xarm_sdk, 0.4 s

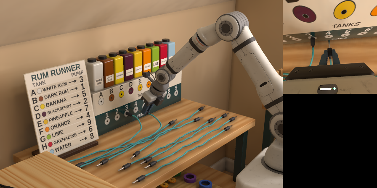R 703 -26 67, 49 -5 -87, -11 -99 0, 14. Base. Camera -349 1429 799, 56 -76 -34, -80 -59 -1
arm.set_servo_cartesian([702.9, -25.5, 67.1, 180.0, -29.7, -6.1])
arm.set_gripper_position(109)
base.move(0.0, 0.0, 0.0)

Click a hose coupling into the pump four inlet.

arm.set_servo_cartesian([704.2, -26.0, 65.2, 180.0, -29.8, -6.1])
arm.set_gripper_position(0)
base.move(0.1, 0.0, 0.0)
